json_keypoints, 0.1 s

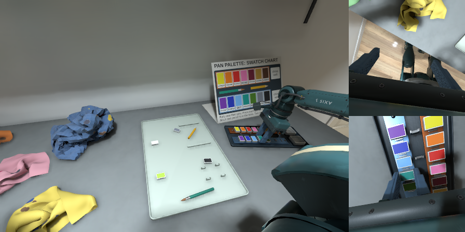R 322 -600 28, 9 15 -98, 85 -52 -1, 29. L 283 210 283, 0 0 -100, 0 -100 0, 110. Base. Head -30 36. Camera 105 -44 480, 70 -40 -59, -50 -87 0
{"right": {"points": [311.4, -618.2, 146.4, 301.1, -587.3, 28.4, 342.6, -612.8, 28.1]}, "left": {"points": [283.3, 210.0, 403.2, 283.5, 145.0, 283.2, 283.3, 275.0, 283.2]}, "base": [0.0, 0.0, 0.000], "head": [-0.523, 0.629]}

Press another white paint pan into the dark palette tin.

{"right": {"points": [311.4, -618.3, 141.4, 305.3, -589.9, 23.4, 338.4, -610.2, 23.1]}}
